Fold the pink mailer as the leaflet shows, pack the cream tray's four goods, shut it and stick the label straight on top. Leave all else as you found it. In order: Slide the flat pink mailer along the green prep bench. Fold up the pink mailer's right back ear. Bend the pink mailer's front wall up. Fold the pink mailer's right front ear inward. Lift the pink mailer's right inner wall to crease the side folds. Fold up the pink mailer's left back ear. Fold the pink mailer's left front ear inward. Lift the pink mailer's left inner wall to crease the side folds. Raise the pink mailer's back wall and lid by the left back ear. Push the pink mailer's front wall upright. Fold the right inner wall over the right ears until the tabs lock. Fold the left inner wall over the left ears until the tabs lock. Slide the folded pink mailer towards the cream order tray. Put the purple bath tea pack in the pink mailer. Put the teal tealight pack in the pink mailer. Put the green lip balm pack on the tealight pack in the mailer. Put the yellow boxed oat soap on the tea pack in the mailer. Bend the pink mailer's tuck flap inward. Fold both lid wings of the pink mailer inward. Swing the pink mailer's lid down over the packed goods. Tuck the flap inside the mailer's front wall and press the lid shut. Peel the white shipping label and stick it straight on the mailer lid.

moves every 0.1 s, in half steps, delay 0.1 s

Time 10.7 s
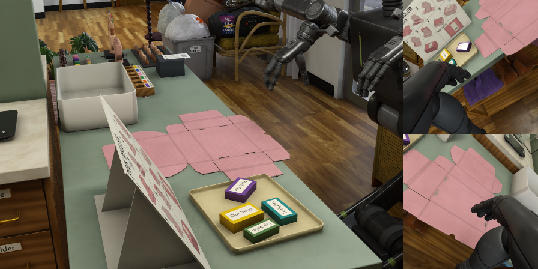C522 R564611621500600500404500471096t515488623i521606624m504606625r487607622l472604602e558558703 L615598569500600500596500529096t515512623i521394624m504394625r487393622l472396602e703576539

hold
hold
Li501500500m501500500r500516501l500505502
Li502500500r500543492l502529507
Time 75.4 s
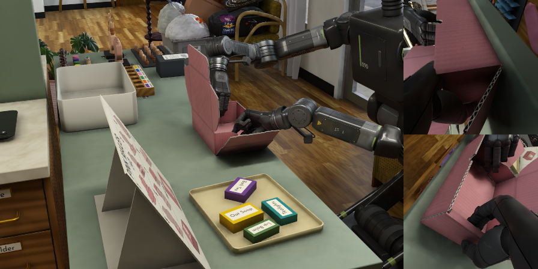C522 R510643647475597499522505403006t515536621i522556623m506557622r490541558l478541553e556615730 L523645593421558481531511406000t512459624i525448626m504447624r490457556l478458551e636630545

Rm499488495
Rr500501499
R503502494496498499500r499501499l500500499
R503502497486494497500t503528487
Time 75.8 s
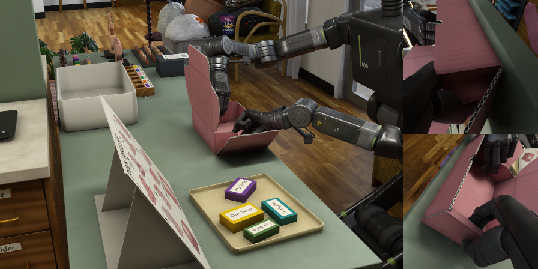C522 R510643647476597498523504403004t515537622i523556623m506557623r490542557l478542551e556616730 L523645593421558481531511406000t512459624i525448626m504447624r490457556l478458551e636630545

R501502499477490494500r500501499e510516519
R500502500472488491500
R500500500469488491500
R500502500466488491500
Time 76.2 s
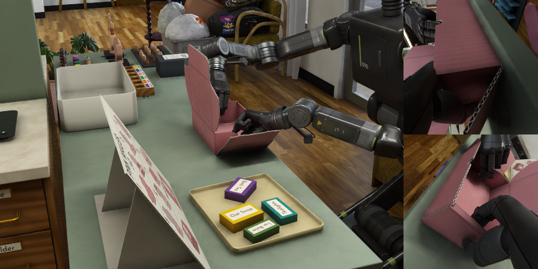C522 R510643648480596481529488405004t515539621i523557623m506557624r490543555l478542551e558620734 L523645593421558481531511406000t512459624i525448626m504447624r490457556l478458551e636630545

R500502500466486491500
R499502501468486490500t503526488i498488495m499486492
R500500500468486490500
R500500500468486490500t502524489i498486494
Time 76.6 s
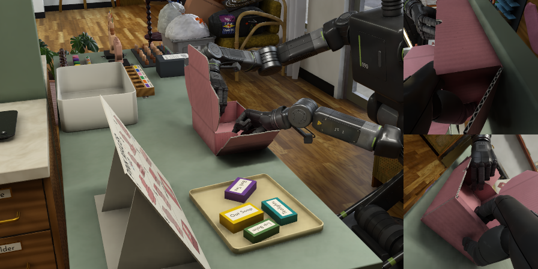C522 R509643648487592462535468412003t515540621i523558624m506559624r490543555l478542551e560624734 L523645593421558481531511406000t512459624i525448626m504447624r490457556l478458551e636630545

R500500500469486491500
R500500497479492493500t502522490i498484493m501484490
hold
hold
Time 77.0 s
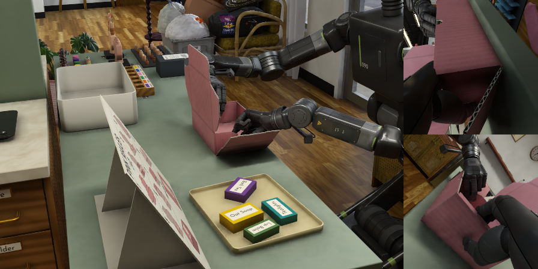C522 R509643648496584446539451422004t515540621i522560624m508559625r490543555l478542551e562628732 L523645592421558481531511406000t512459624i525448626m504447624r490457556l478458551e636630545

hold
R503498494506502497500t501521491i499487495m495485491 L501528499496500504500
R503496494517506497500t501519492i499488496m495486491 L501528499496500501500
R503496492525508498500t501518493i498487495 L501528499497500500500
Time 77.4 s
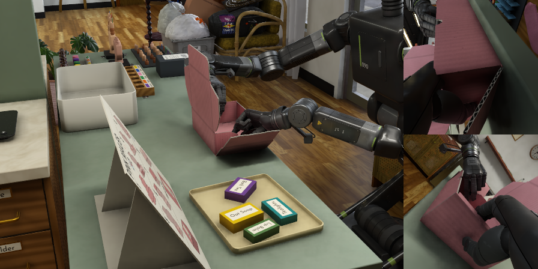C522 R509643648495586448538454420004t515540621i523559624m508559625r490543555l478542551e561627733 L523645592421558481531511406000t512459624i525448626m504447624r490457556l478458551e636630545

R500496492528510498500 L500528497
R500496492531510498500t502518493m501487492
R500498492534510495500i499489496
R502502490537508495500
